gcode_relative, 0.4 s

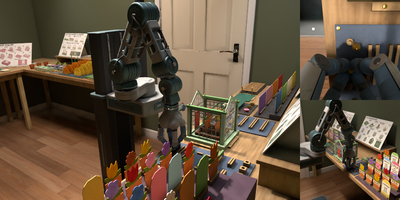R 355 -178 24, 0 4 -100, 71 -70 -3, 8, tips 0 -13 157, 13 0 157, 0 14 157, -14 0 157. Base. Camera 868 -980 552, -58 75 -32, 80 60 -4

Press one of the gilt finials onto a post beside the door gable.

G91 G1 X1.1 Y5.0 Z58.1 A0.0 B0.0 C-1.0 S0.0
M100 (thumb) 0.0 1.0 -0.1
M100 (index) -1.1 0.0 -0.1
M100 (middle) 0.0 -1.5 -1.1
M100 (ring) 1.1 0.0 -0.1
